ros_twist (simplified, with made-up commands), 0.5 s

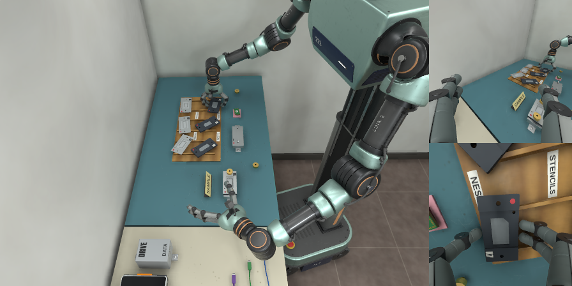R 369 -488 17, 0 0 -100, 89 -46 0, 59, tips 0 -39 137, 12 38 138, -12 38 138. L 573 162 225, 37 -91 -18, -93 -38 0, 126, tips 0 75 145, 12 -74 147, -12 -74 147. Base. Camera 679 687 1095, -16 -64 -75, -96 29 -4

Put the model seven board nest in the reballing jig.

right_twist: {linear: {x: 0.000, y: 0.000, z: 0.000}, angular: {x: 0.00, y: 0.00, z: 0.00}}
right_gripper: {position: 0.051}
right_thumb: {thumb_x: 0.000, thumb_y: 0.009, thumb_z: -0.008}
right_index: {index_x: 0.000, index_y: -0.005, index_z: -0.005}
right_middle: {middle_x: 0.000, middle_y: -0.005, middle_z: -0.005}
left_twist: {linear: {x: 0.000, y: 0.000, z: 0.000}, angular: {x: 0.00, y: 0.00, z: 0.00}}
left_gripper: {position: 0.126}
left_thumb: {thumb_x: 0.000, thumb_y: 0.000, thumb_z: 0.000}
left_index: {index_x: 0.000, index_y: 0.000, index_z: 0.000}
left_middle: {middle_x: 0.000, middle_y: 0.000, middle_z: 0.000}
cmd_vel: {linear: {x: 0.000, y: 0.000}, angular: {z: 0.000}}
